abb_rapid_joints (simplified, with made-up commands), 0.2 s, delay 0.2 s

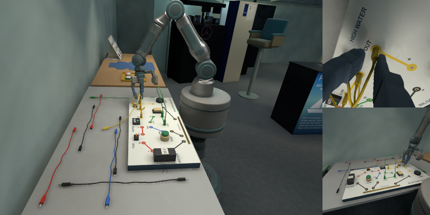R joints -11 29 123 25 36 -133, 432 136 77, -14 22 -97, -85 -53 0, 20. Torso joints 192. Base. Camera 56 1347 629, 17 -88 -44, -97 -22 7
MoveAbsJ [-10.5,29.3,123.2,24.5,35.5,-132.8], v10, fine, tool0;
g_MoveTo 20.1;
Set_torso [191.7];
Set_base [0.0,0.0,0.0];

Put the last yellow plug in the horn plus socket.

MoveAbsJ [-8.0,21.3,125.0,29.4,36.7,-126.0], v200, fine, tool0;
g_MoveTo 55.1;
Set_base [0.1,-0.2,0.0];
